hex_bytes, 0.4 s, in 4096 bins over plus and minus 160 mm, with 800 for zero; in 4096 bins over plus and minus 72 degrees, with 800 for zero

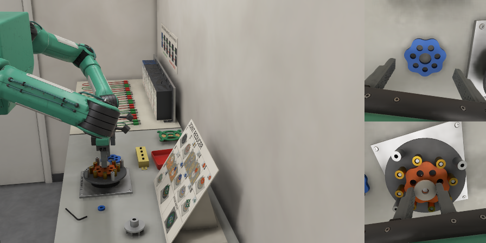R -297 746 1454, -1 100 0, 11 0 -99, 38. L -308 781 1652, -1 100 0, -4 0 -100, 104. Base. Camera 843, 0 37 93, 100 -1 0

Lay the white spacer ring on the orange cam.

7FD7FE84E800800800BF28008008008008008000F0800800800
